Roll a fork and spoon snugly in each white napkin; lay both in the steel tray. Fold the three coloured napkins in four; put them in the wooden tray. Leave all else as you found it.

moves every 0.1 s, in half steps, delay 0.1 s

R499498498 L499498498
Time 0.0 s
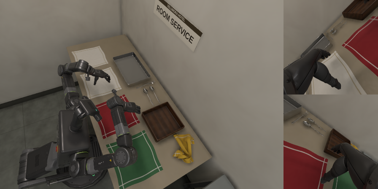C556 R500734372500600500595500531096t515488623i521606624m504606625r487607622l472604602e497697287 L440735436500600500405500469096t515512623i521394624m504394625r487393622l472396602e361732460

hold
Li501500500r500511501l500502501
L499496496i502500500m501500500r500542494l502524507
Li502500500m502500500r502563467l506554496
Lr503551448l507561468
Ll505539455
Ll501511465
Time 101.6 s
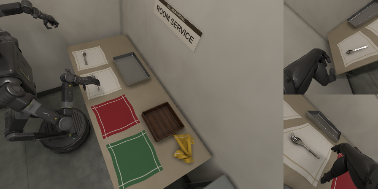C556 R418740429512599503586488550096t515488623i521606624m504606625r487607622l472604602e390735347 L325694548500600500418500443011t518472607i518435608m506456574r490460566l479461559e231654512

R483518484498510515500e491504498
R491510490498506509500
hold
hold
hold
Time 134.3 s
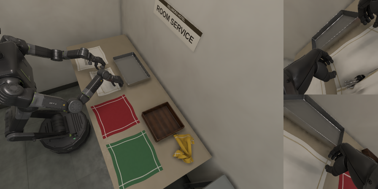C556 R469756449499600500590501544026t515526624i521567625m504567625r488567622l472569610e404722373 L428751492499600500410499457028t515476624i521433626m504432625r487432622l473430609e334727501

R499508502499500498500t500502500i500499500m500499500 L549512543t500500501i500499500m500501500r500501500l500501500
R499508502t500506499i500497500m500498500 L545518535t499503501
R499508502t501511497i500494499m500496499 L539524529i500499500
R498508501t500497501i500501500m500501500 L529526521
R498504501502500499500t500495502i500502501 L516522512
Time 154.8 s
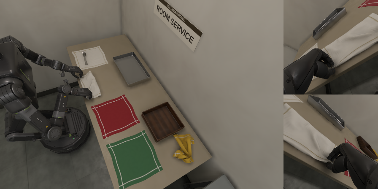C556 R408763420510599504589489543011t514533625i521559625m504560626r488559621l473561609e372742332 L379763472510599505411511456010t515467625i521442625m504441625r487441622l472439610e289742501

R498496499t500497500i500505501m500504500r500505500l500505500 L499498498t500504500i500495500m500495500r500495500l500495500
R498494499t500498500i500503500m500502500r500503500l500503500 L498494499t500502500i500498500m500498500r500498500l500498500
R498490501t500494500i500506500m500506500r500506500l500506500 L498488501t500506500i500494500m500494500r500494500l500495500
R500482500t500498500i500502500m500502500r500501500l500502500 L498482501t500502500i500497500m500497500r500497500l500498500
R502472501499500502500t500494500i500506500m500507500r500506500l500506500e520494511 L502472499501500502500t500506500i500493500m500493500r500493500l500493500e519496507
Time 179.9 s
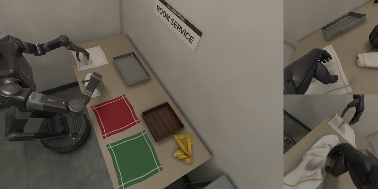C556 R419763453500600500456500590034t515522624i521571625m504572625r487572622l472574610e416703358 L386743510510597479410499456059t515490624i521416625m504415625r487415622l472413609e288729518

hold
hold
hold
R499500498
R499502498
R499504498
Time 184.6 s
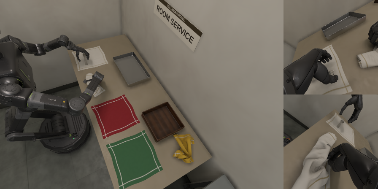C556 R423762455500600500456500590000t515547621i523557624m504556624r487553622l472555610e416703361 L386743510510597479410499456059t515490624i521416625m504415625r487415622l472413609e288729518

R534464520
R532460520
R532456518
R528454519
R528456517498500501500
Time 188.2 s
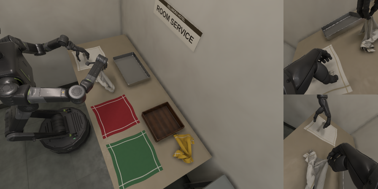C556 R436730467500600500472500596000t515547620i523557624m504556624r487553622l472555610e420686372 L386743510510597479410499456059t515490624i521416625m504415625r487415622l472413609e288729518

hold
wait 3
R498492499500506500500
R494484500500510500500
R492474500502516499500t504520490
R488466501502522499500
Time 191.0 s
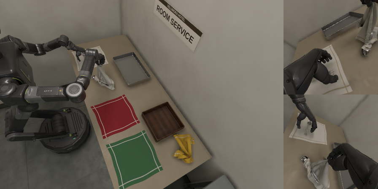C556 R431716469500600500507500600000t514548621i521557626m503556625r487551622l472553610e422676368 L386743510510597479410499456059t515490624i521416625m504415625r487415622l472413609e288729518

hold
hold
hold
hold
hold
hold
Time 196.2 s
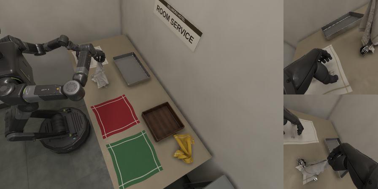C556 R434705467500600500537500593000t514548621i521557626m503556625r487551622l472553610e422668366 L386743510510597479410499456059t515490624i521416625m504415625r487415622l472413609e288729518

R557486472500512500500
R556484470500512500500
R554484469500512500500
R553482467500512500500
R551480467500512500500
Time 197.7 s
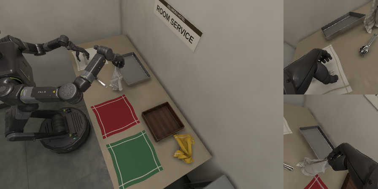C556 R473693444500600500562500579000t514548621i521557626m503556625r487551622l472553610e422663358 L386743510509597479410499456059t515490624i521416625m504415625r487415622l472413609e288729518

hold
hold
hold
hold
hold
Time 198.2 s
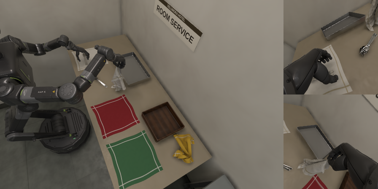C556 R474693443500600500563500578000t514548621i521557626m503556625r487551622l472553610e422663358 L386743510509597479410499456059t515490624i521416625m504415625r487415622l472413609e288729518

hold
hold
hold
hold
hold
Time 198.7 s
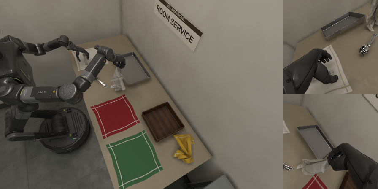C556 R474693443500600500563500578000t514548621i521557626m503556625r487551622l472553610e422663358 L386743510509597479410499456059t515490624i521416625m504415625r487415622l472413609e288729518

hold
hold
hold
hold
hold
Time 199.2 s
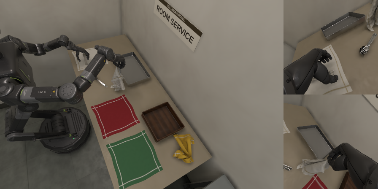C556 R474693443500600500563500578000t514548621i521557626m503556625r487551622l472553610e422663358 L386743510509597479410499456059t515490624i521416625m504415625r487415622l472413609e288729518

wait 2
Lt500501500
Lt500505500i499495501m500509498r500504499
Lt500512501i497487501m500526485r500520492l502513501
Lt500518499i495482499m501535467r502540472l505537491
Lt500517498i495487498m502530456r502538455l507547467
Li497492498m502515466r503522456l504532454
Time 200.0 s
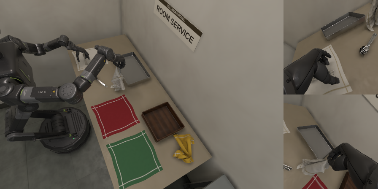C556 R474693443500600500563500578000t514548621i521557626m503556625r487551622l472553610e422663358 L386743510509597479410499456065t515502625i518402626m504442609r487438612l474430609e288729518

Lr501506473l502510462
Lm500501494l500500484
Lm500500498r500499497l500499496
L503498495502498499500t500491501i499504501r500500498l500499498
L512496484502496501500t500485501i499509501r500500499
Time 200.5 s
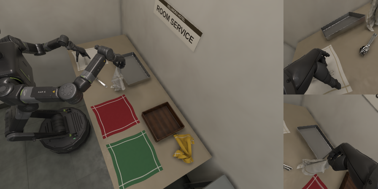C556 R474693443500600500563500578000t514548621i521557626m503556625r487551622l472553610e422663358 L386743510509597479410499456071t515513623i516395624m506457575r490460567l478462562e288729518

L523496469502492501500t500485499i500512501
L535496455505488503500t500488494i500508499
L546498442507486504500t500488487
L554500433508484506500t501489485i500506491
L559502428508482506500t501491488i501511483
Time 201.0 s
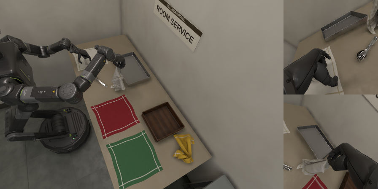C556 R474693443500600500563500578000t514548621i521557626m503556625r487551622l472553610e422663358 L393743501509598483414499449043t515491618i515410625m506457575r490460566l478461560e300732513

L561504427508480506500i501511484
L560508425508480506500i501509490
L558514426508482506500t500495499i500503497
L559520428510482506500i500503499e579492447
L558530432510482506500i501505500e576480458
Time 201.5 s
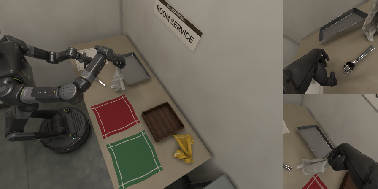C556 R474693443500600500563500578000t514548621i521557626m503556625r487551622l472553610e422663358 L409745483505600491424498435025t516481606i516425608m506457575r490460566l478461560e324735499

R498496501 L552536440507482504500e564484455
L541540452505484505500t501499500i501505500e546494450
L530540465505486503500i500505500e529498455
L519534478504490501500t500502500i500501499l501500499
L509526489502494501500t500495499i501507498m500500498r500500498l501500498
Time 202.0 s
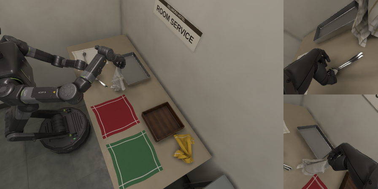C556 R475693443500600500563500578000t514548621i521557626m503556625r487551622l472553610e422663358 L422755469501600499435500424018t517477606i517432608m506457574r490460566l478461560e339732487

Lt500497500i500502500m500500499r500499500l501500500
L498502501t500496500m500500501r500500501
Lt501498501m500500501r500500501l500500501
Lt501495499i501506498m500500499r500500499l500500499
Lt500500501i500500501m500499500r500500499l500501500
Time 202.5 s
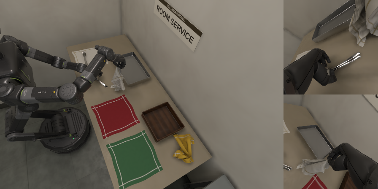C556 R474693443500600500563500578000t514548621i521557626m503556625r487551622l472553610e422663358 L423759467500600500437500422013t517473606i517435607m506457574r490460566l479461560e340732484

Lt500499500m500500501r500500501
Lm500500501r500500501
Li500499500
L495498504l500499500
hold
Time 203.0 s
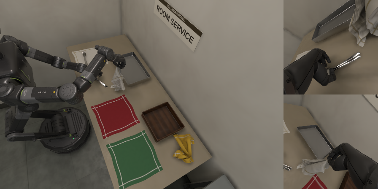C556 R474693443500600500563500578000t514548621i521557626m503556625r487551622l472553610e422663358 L423759467500600500437500423010t518471606i518435608m506457574r490460566l479462560e340732484

hold
hold
L498510499
L497522497
L497528497
L498524499
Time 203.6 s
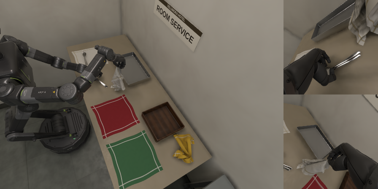C556 R474693443500600500563500578000t514548621i521557626m503556625r487551622l472553610e422663358 L423761467500600500437500422010t518471606i518435608m506457574r490460566l479461560e339733484

L496520499
L496516501
L499510502
L498504501
L498500501
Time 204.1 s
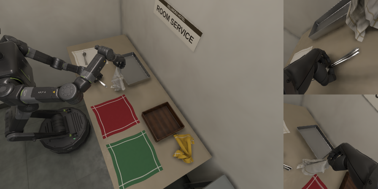C556 R474693443500600500563500578000t514548621i521557626m503556625r487551622l472553610e422663358 L423767467500600500437500422010t518471606i518435608m506457574r490460566l479461560e337735483

hold
Lt500498500i500503500
L498498501t500495500i500505500
hold
Li501505500
Lt500498500i501505500
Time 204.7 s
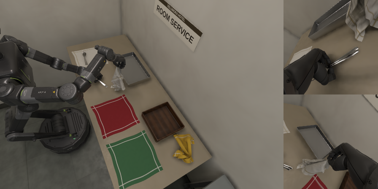C556 R474693443500600500563500578000t514548621i521557626m503556625r487551622l472553610e422663358 L423767467500600500437500423005t518468606i518439608m506457574r490460566l479461560e337735483

Li501505500
Lt500502500i500501499
Lt500500499i500502498m500500498r500500498l500500498
Lt500497498i500504498m500500497r500500497
Lm500500497r500500497l501500497
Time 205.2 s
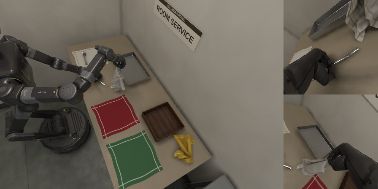C556 R474693443500600500563500578000t514548621i521557626m503556625r487551622l472553610e422663358 L423767467500600500437500423002t518467606i519443607m506457574r490460566l479461560e337735483

Lm500500497r500500497
Lt500497499i500503499m500500497r500500497l501499498
Lt500497500m500500497r500500497l500500498
Lm500500497r500500497l500500498
Lm500500497l500500498
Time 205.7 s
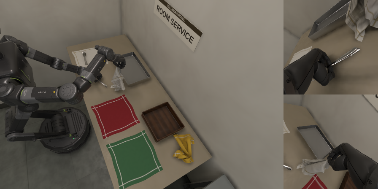C556 R474693443500600500563500578000t514548621i521557626m503556625r487551622l472553610e422663358 L423767467500600500437500423000t517464605i519446607m507457569r490460561l479460556e337735483

Li501503499m500500497r500499498l500499498
Lt501497499m500499498l500499498
hold
Lr500499499
hold
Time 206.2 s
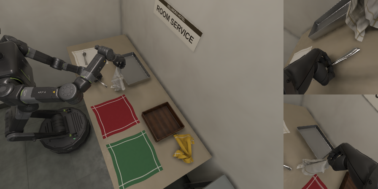C556 R474693443500600500563500578000t514548621i521557626m503556625r487551622l472553610e422663358 L423767467500600500437500422000t518464606i520446607m507456565r490459558l478459553e337735483

L498494501
L498490501
L498486501
L498486501
L498486501t500497499i500503499r499499499
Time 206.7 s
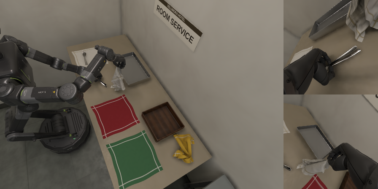C556 R475693443500600500563500578000t514548621i521557626m503556625r487551622l472553610e422663358 L423766467500600500437500422000t518463606i520447607m507456565r490458558l478459552e338735483

L498488501
L496492501
L496494501t500496498i500503498
hold
hold
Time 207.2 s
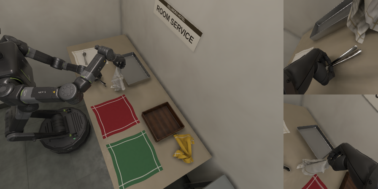C556 R474693443500600500563500578000t514548621i521557626m503556625r487551622l472553610e422663358 L423764467500600500437500423000t518463606i519448607m507456565r490458557l478459552e338734483

L498498501
L498498501500502500500
L497498503500506500500
L496500507500512500500
L495500512500520500500
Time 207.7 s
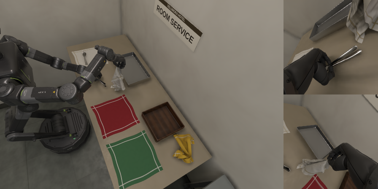C556 R475693443500600500563500578000t514548621i521557626m503556625r487551622l472553610e422663358 L423764467500600500435500424000t518463606i519447607m507456565r490458557l478459552e338734484

L494498514499526498500
L493498519499530498500e479496543
L491498521500534500500
L491496521500536500500
L493498521500538500500
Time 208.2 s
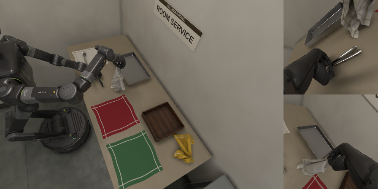C556 R474693443500600500563500578000t514548621i521557626m503556625r487551622l472553610e422663358 L421764472500600500417500444000t518463606i519447607m507456565r490458557l478459552e333734493

L493498521500538500500
L493498521500536500500
L491498521499538498500
L491498521499538498500
L491498521500536500500
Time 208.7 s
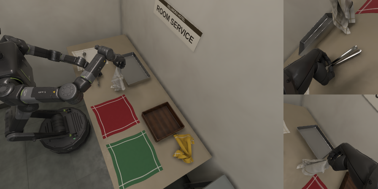C556 R474693443500600500563500578000t514548621i521557626m503556625r487551622l472553610e422663358 L420764477500600500403501476000t518463606i519447607m507456565r490458557l478459552e326731503

L493498521500536500500
L494498522500538500500
L493498521500538500500
L493498521500538500500
L493498521500538500500
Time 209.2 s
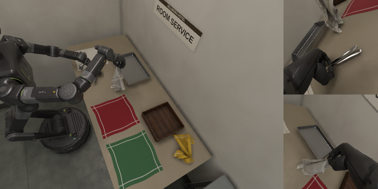C556 R474693443500600500563500578000t514548621i521557626m503556625r487551622l472553610e422663358 L418765482500600501400500510000t518463606i519447607m507456565r490458557l478459552e322726512

L493496521500536500500
L493498519500536500500
L493498521500538500500
L493498521500538500500
L493496521500536500500
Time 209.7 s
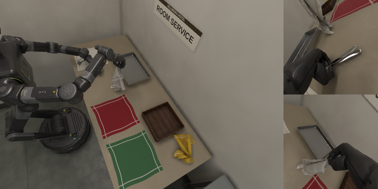C556 R474693443500600500563500578000t514548621i521557626m503556625r487551622l472553610e422663358 L417765488500600501410500543000t518463606i519447607m507456565r490458557l478459552e321721518

L493498519500536500500
L493498519500538500500
L493496521500538500500
L493496521500538500500
L493496521500538500500
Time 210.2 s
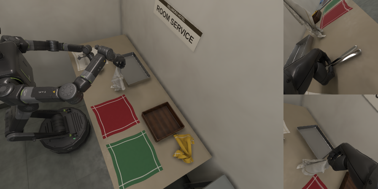C556 R474693443500600500563500578000t514548621i521557626m503556625r487551622l472553610e422663358 L416765493500600500429500570000t518463606i519447607m507456565r490458557l478459552e323717519

L493498519500538500500
L493498519500536500500
L493498519500530500500
L493496519500522500500
L494496516
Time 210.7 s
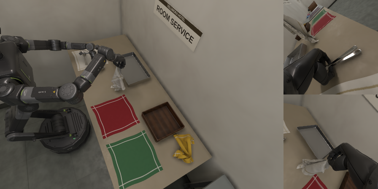C556 R474693443500600500563500578000t514548621i521557626m503556625r487551622l472553610e422663358 L414765499500600500454500589000t518463606i519447607m507456565r490458557l478459552e329714518

L494498514e504490505
L495498512502500499500
L496498509
L497502503
L498506501
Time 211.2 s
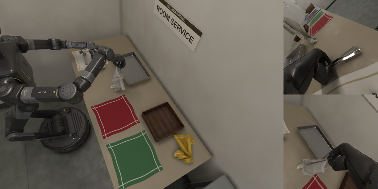C556 R474692443500600500563500578000t514548621i521557626m503556625r487551622l472553610e422663358 L414765502500600500456500590000t518463606i519447607m507456565r490458557l478459552e329712519

L499508498
L499506498
hold
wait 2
L498502499
Lt501496499i501503499
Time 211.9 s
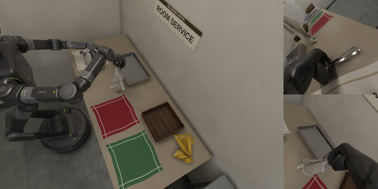C556 R474693443500600500563500578000t514548621i521557626m503556625r487551622l472553610e422663358 L414766502501600500456500590000t518463605i519447607m507456565r490458557l478459552e330712519

Lt500498500i500501500
Lt500501500i500499500
L497500497
Lt500502500i500498500
Lt500503500i500497500
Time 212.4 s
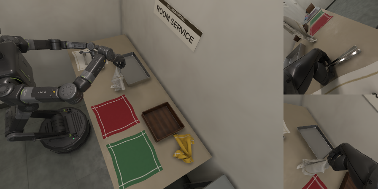C556 R474693443500600500563500578000t514548621i521557626m503556625r487551622l472553610e422663358 L414766502501600500456500590000t518464605i519447607m507456565r490458557l478459552e330713519

Lt500505502i499496500
Lt500505500i499493500m500501504r500501504l500501502
Lt500503500m500500506l501502503
Lt500499500m500501507l501501505
Lt500500501i499497501m500500505r500500502
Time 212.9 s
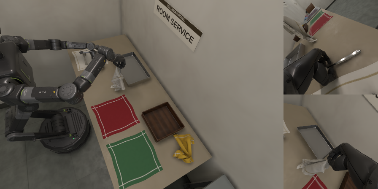C556 R474693443500600500563500578000t514548621i521557626m503556625r487551622l472553610e422663358 L413766502500600500456500590006t517469606i518439607m507456568r490459560l478460554e329713519

Lt500503500i499496500m500500503r500500502l500500503
Lm500500502r500500502
Li500498500r500500502l500500502
Li500499500r500500502
L498490501t500502500i500498500
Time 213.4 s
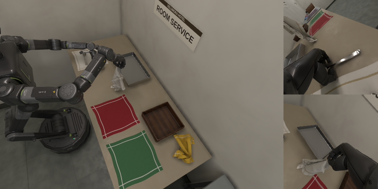C556 R474693443500600500563500578000t514548621i521557626m503556625r487551622l472553610e422663358 L413766502500600500456500590011t517472606i518434607m507457574r490459564l478461559e329713519

L498480501
L498470499t499504500i499497500r500501501
L497464497t500502500i500499500
L497462497t500502500i500498500
L497462497
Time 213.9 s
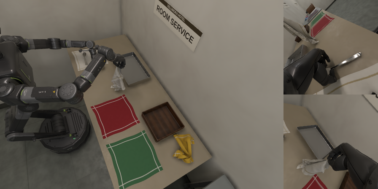C556 R474693443500600500563500578000t514548621i521557626m503556625r487551622l472553610e422663358 L413760502501600500456500590016t517475606i517432607m507457574r490460566l478461560e329711520

L498462492500492500500
L499460490500478500500t500501500i500499500
L497462488498468501500
L494464487498466501500t499502500i499499500
L495466483500464500500
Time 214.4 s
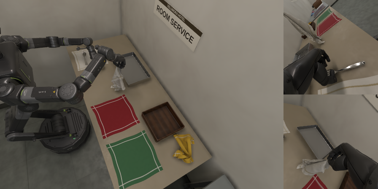C556 R474693443500600500563500578000t514548621i521557626m503556625r487551622l472553610e422663358 L413751500500600500442500581018t517476606i517430608m507457574r490460566l478461560e326709523

L497468480500464500500i500499500
L494472479500466500500
L494478479500472500500i500499500e486492510
L495484483500478500500
L498486486500484500500
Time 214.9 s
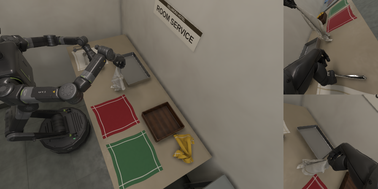C556 R474692443500600500563500578000t514548621i521557626m503556625r487551622l472553610e422663358 L412744495500600500421500561020t516477606i517429608m507457574r490460566l478461560e320708526

L497492490500490500500
hold
hold
R492488500
R482478501502504499500
